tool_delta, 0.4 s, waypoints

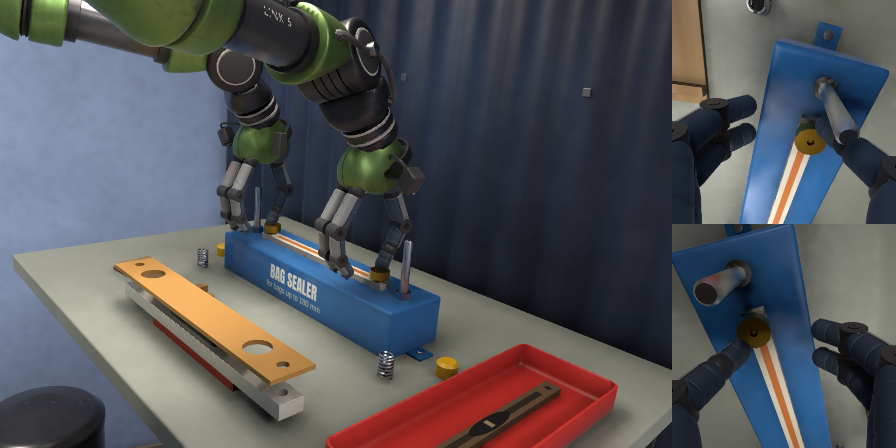R 47 222 648, -5 100 -3, -83 -6 -56, 45, tips 0 -33 146, 12 28 146, -12 28 146. L -103 224 809, -5 100 -5, 65 7 76, 43, tips 0 32 146, 12 -28 146, -12 -28 146. Base. Camera 313, 2 26 96, 100 -7 0

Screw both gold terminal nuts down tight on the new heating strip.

R524484501499500501493t500508498i500500500m500500500 L474516500500500500494t500493498i500500500m500500500 B500499498
